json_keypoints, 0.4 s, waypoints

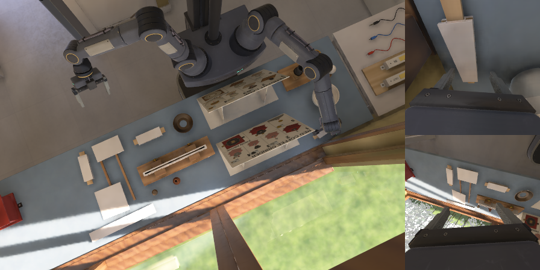R 96 -623 376, 47 -21 -86, -17 93 -32, 110. L 632 416 21, 1 47 -88, -100 3 0, 82. Base. Camera 581 -338 1520, -13 5 -99, 42 91 0
{"right": {"points": [39.3, -597.9, 478.4, 107.2, -683.4, 396.6, 85.1, -562.2, 354.9]}, "left": {"points": [631.1, 359.8, 127.0, 581.3, 417.7, 21.3, 683.5, 414.8, 21.0]}, "base": [0.0, 0.0, 0.000]}

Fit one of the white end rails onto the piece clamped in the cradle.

{"right": {"points": [39.4, -597.8, 478.5, 107.4, -683.3, 396.7, 85.2, -562.2, 354.9]}, "left": {"points": [633.9, 341.9, 128.9, 582.9, 387.4, 17.8, 685.1, 386.4, 17.5]}}
